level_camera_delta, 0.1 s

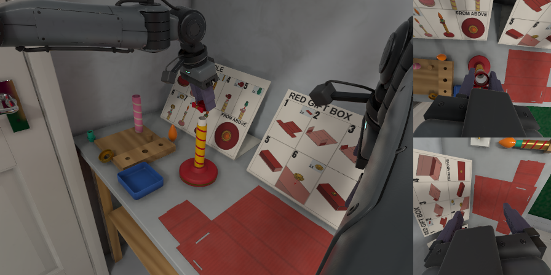R 264 243 293, 21 94 26, -43 33 -84, 94. L 17 283 617, 27 94 21, 62 0 -78, 34. Base. Camera 540, 4 54 84, 100 -7 0

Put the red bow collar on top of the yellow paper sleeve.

L500506500500500501490 B500500500
